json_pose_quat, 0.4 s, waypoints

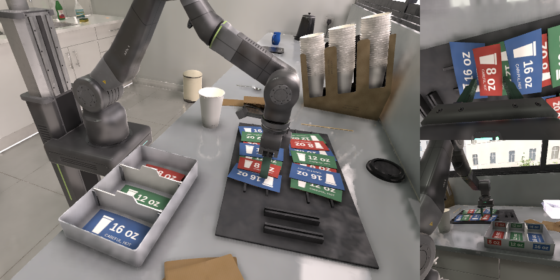R 643 -81 27, 1 0 -100, 5 100 0, 60. Base. Camera 630 -626 448, -22 80 -55, 96 29 4
{"arm": {"position": [0.643, -0.081, 0.027], "rotation": [0.003, 0.023, 1.000, 0.000], "gripper": 0.060}, "base": [0.000, 0.000, 0.000]}

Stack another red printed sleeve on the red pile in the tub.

{"arm": {"rotation": [0.002, 0.024, 1.000, 0.001], "gripper": 0.054}, "base": [0.001, 0.001, 0.000]}
